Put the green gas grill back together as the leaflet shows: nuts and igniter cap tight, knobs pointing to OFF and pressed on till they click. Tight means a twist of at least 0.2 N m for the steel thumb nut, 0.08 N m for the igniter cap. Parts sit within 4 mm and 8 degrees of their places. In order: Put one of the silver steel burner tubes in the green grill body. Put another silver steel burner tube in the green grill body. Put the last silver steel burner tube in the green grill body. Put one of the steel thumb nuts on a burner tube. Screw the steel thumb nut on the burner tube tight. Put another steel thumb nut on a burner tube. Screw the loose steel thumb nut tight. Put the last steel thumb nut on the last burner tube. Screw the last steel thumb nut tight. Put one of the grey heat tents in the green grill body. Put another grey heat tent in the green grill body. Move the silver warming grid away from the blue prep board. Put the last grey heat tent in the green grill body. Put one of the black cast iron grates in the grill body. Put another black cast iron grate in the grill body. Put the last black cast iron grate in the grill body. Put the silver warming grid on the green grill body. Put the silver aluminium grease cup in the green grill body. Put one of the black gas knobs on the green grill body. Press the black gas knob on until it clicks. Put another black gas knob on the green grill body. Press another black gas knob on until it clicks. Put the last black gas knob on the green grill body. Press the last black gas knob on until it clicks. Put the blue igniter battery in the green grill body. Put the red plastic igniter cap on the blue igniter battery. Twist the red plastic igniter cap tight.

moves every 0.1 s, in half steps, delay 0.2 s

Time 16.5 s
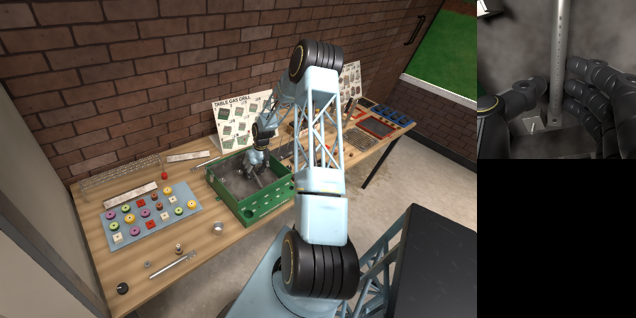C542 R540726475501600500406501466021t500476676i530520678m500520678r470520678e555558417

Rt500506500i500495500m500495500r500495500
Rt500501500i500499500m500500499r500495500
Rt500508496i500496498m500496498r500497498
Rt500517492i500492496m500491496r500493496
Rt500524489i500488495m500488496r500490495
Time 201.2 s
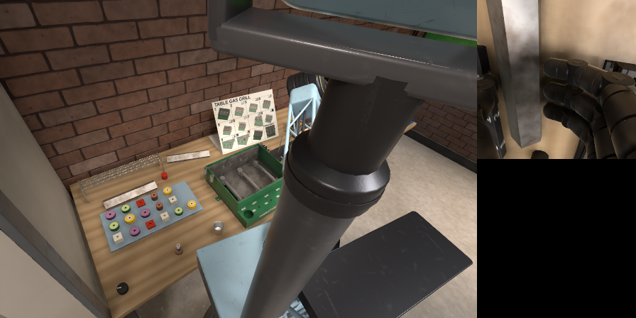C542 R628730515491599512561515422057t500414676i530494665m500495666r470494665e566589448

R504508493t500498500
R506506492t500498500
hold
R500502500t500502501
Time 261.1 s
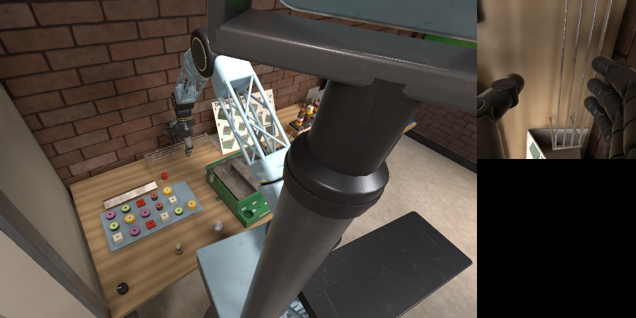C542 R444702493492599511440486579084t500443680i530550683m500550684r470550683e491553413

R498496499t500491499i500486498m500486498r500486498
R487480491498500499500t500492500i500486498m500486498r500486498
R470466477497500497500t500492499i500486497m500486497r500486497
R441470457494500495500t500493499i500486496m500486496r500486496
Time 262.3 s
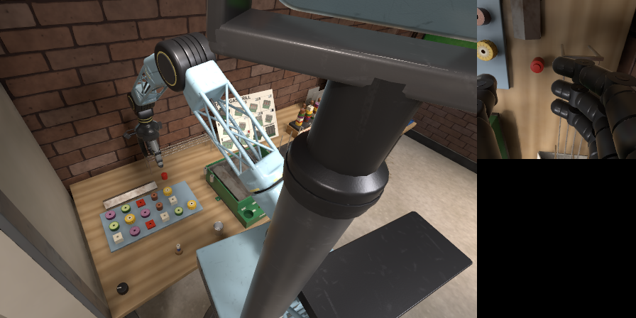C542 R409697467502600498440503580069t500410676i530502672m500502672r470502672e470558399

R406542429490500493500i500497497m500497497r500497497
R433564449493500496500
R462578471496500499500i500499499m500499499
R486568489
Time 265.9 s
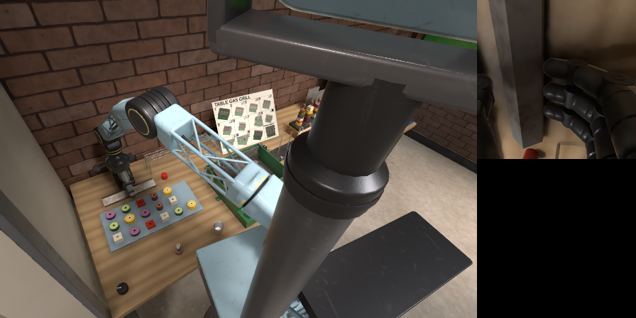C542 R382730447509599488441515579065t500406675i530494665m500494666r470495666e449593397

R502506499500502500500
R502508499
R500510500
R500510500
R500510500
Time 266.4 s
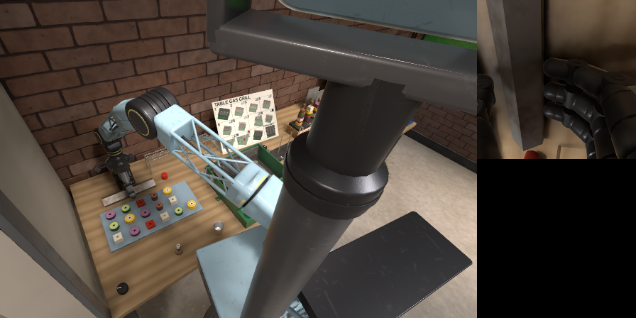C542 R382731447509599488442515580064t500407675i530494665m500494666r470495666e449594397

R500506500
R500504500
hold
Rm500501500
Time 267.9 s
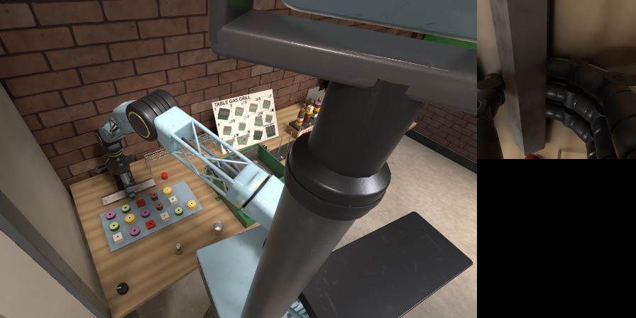C542 R382732446510599486442517580050t500422680i530496667m500496667r470496666e448596398

Rt500527503i500492494m500492494r500493495
Ri500490494m500490493r500491494
Rm500490493r500490494
hold
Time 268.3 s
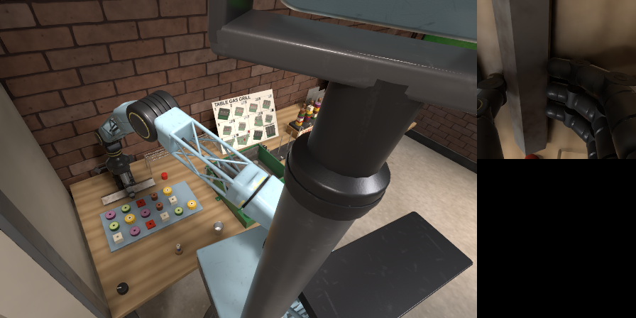C542 R382732446510598486442518579049t500424680i530497666m500497666r470496666e448596398

R501504502
R501494502
R501482502
R501462502
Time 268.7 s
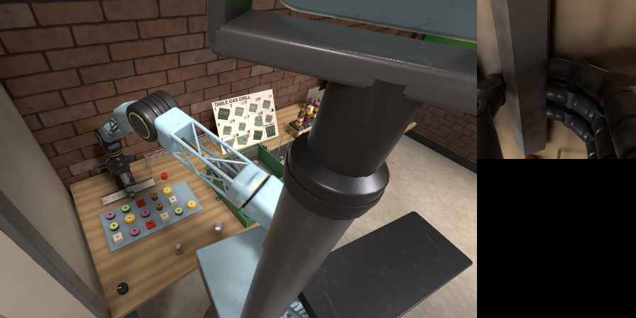C542 R382732446510598486442517580049t500423679i530496665m500495665r470495665e448596398

R500444500i500497499m500498500r500498499
R502434501i500496499m500496500r500497499
R506434500500498500500i500494498m500494499r500495498
R513434502500496500500i500491495m500491496r500491496
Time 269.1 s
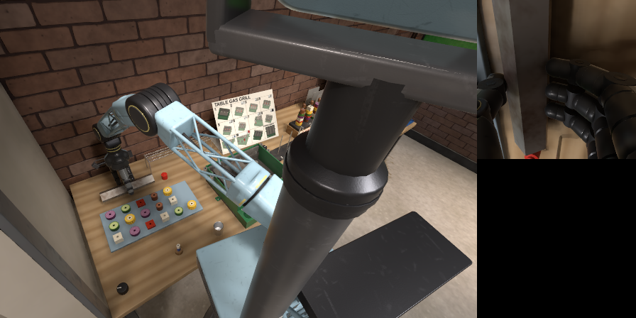C542 R382724447509599488442515580049t500425680i530498667m500498667r470497667e450590397

R518436503499494498500i500489493m500489493r500490494
R526440505498492499500r500489493
R533444505498492499500
R542450509499490498500
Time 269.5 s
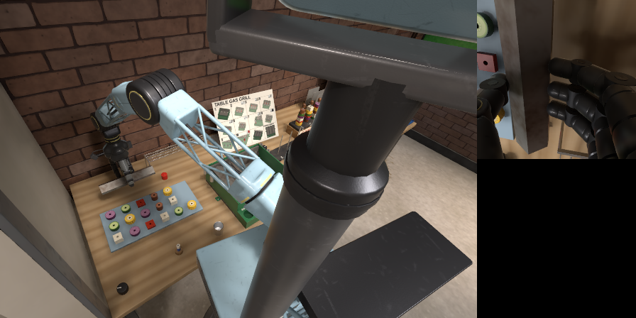C542 R385711447509599488439515578049t500427680i530499668m500499669r470499668e453579395

R548456509499486498500
R555466509498484499500
R559472510498484499500
R562480511498484499500
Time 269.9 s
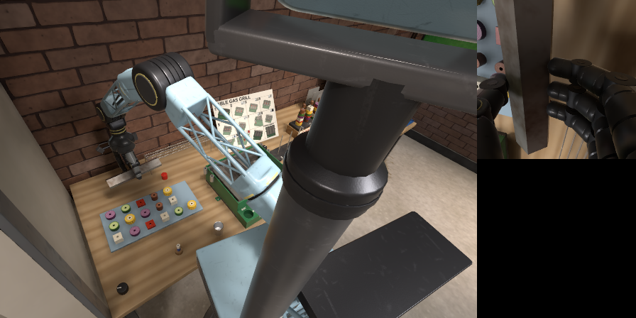C542 R394701449510599489432515572049t500426680i530499668m500499668r470498668e459568395

R562486511499484498500
R564492511499482498500
R564494511497482497500
R564496511497482497500
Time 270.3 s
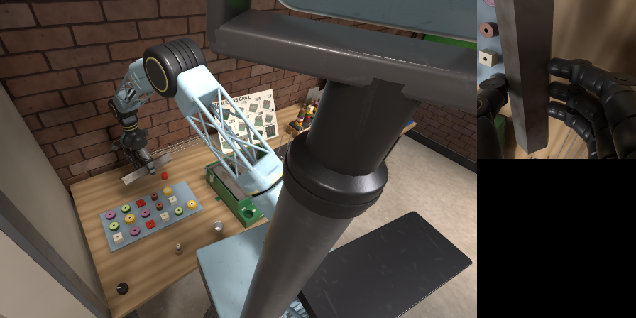C542 R407697451512599490424515563049t500426680i530499668m500499668r470498668e466559396

R564498511499484498500
R564496511499484498500
R564496511499482498500
R564498511499482498500
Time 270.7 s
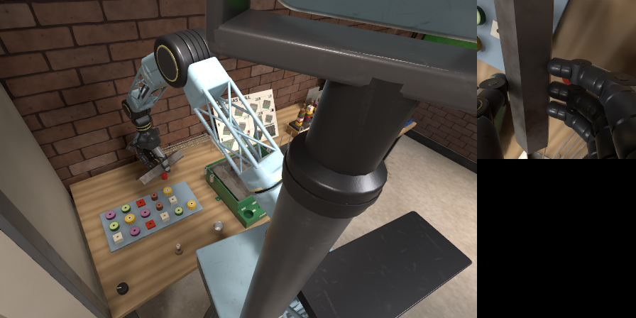C542 R421697453514599491416516552049t500426680i530499668m500499668r470498668e473554398

R563498509498482499500
R564498511498482499500
R564496511499482498500
R564496511499484498500e523482500
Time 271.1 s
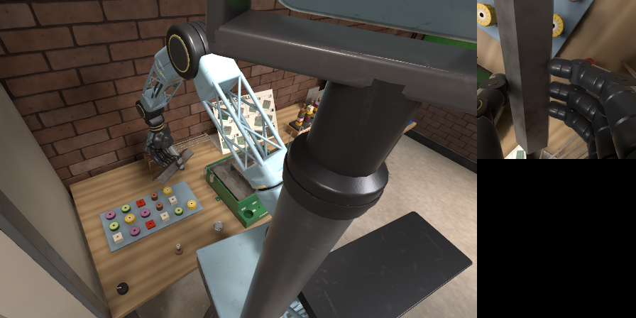C542 R435697455515599493410517540049t500426680i530499668m500499668r470498668e480549399

R563496509499484498500e521484502
R564498511499482498500
R565498510499482498500
R565498510499482498500
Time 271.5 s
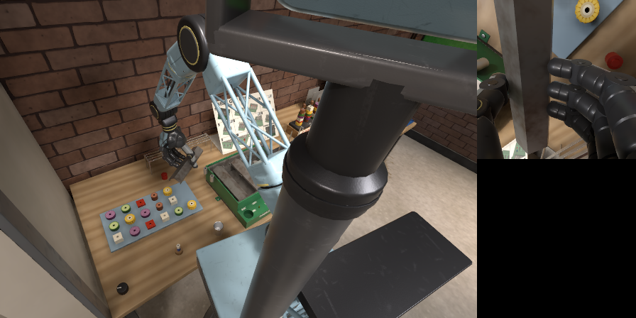C542 R449697458517598495406517528049t500426680i530499668m500499668r470498668e486544400

R561496509499482498500
R563498509499484498500
R563498509499484498500
R564498511499482496500
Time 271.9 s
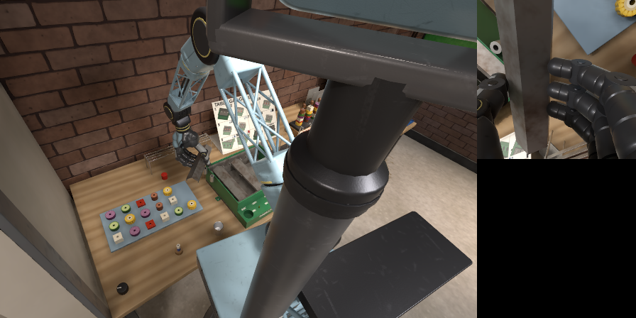C542 R462697460518598497403518514049t500426680i530499668m500499668r470498668e493541402

R564498511499482496500
R564498511501484498500
R564496511501484498500
R565496508499482498500
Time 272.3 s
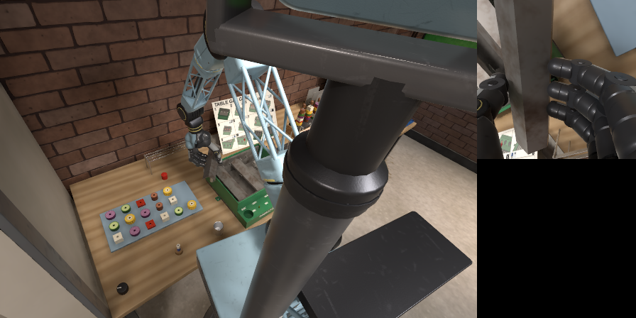C542 R476697462519598499402519501049t500426680i530499668m500499668r470498668e500538403

R564498511499482498500
R564498511499482498500
R564498511499482498500
R563498509499484498500
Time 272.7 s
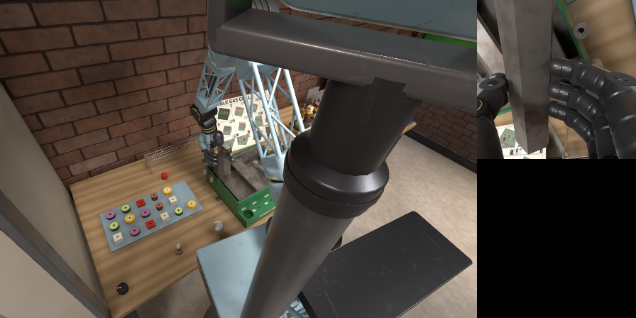C542 R490697465519598502403520488049t500426680i530499668m500499668r470498668e507535404

R563498509501484498500
R563496509501482498500
R564496511499482498500
R564498511499484498500
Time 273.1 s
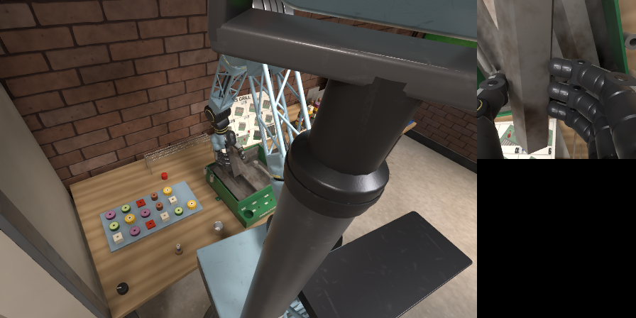C542 R504697467520598505405520476049t500426680i530499668m500499668r470498668e514533405

R564498511501484498500
R563498509501482498500
R563498509500482500500
R565502510500482500500
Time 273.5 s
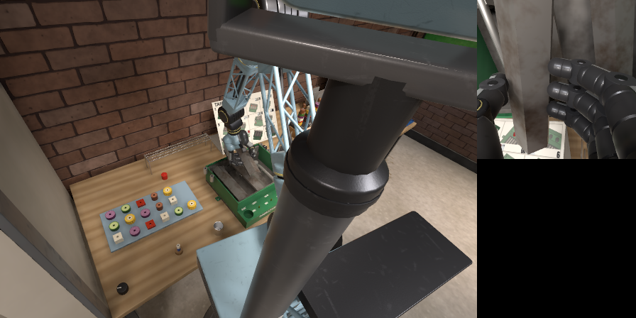C542 R517697469520598507409521463049t500426680i530499668m500499668r470498668e522531406

R565502510501484498500
R561504509501484498500
R561506509501482498500
R559514510499484498500
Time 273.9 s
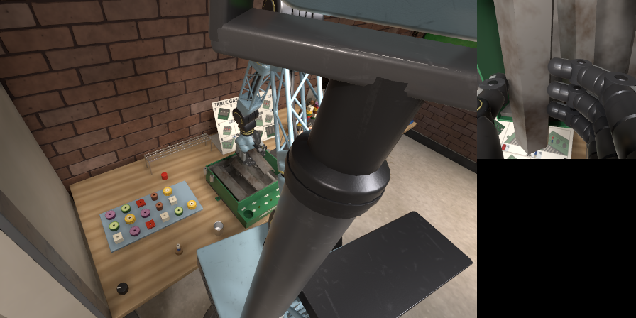C542 R531698471519598510415521452049t500426680i530499668m500499668r470498668e531530407

R552518508500486500500
R533524505502492499500
R515524500501496498500
R502514499
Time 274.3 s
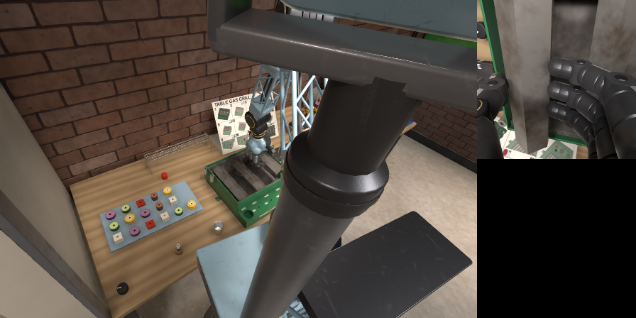C542 R543701473518598512421521442049t500426680i530499668m500499668r470498668e538531410

R500504500
hold
hold
hold
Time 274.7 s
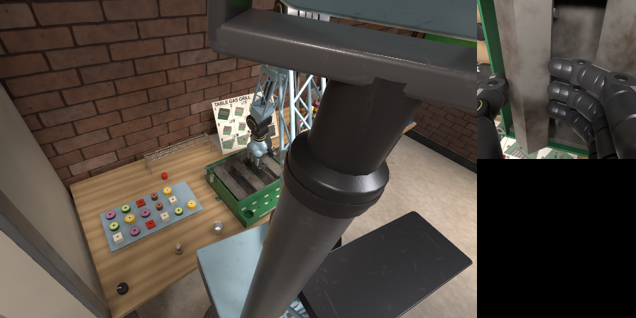C542 R544704473518598512422522441049t500426680i530499668m500499668r470498668e537534412

hold
R501496502499500504500e521498500
R502494506496498514500e555498503
R504496507495498518500
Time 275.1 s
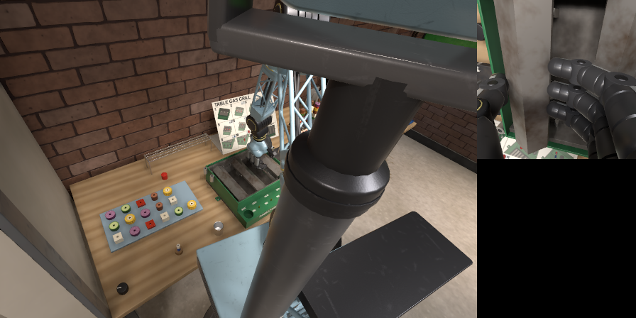C542 R544704473518598512422522441049t500426680i530499668m500499668r470498668e537534412

R501502504500500513500
R498506501504500507500
R496508499
R502506499502500501500
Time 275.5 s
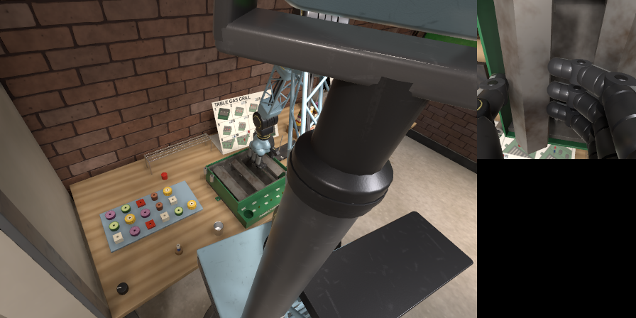C542 R544705474508599511421513440049t500426680i530499668m500499668r470498668e548534413

R504506499
R503502495
R504500493
R505500494499500498500
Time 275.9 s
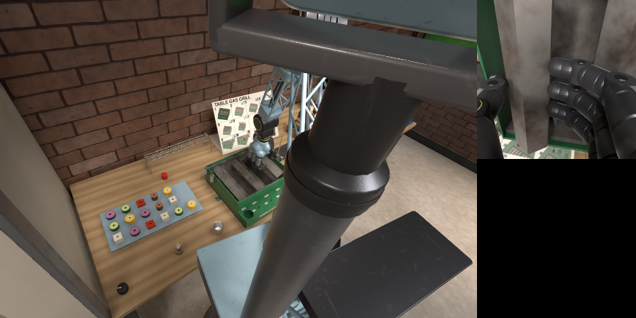C542 R544706474507599512421513441049t500426680i530499668m500499668r470498668e549534414

R503504497497500497500
R500506500497500497500
R501506502497500497500
R499508502497500497500
